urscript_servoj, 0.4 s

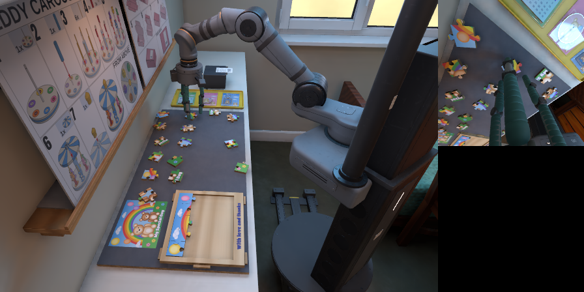R joints -16 -18 41 73 -21 78 -29, 572 298 41, -2 2 -100, 66 -75 -2, 59. Torso joints 581. Base. Camera -301 779 633, 64 -46 -61, -58 -82 1
servoj([-0.2798, -0.3205, 0.7227, 1.2738, -0.3603, 1.3569, -0.5145])
rq_move(137)
set_torso([0.581])
set_base([0.000, 0.000, 0.0000])

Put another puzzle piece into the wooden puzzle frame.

servoj([-0.2717, -0.3215, 0.7281, 1.2810, -0.3583, 1.3262, -0.5182])
set_base([0.000, 0.000, -0.0001])
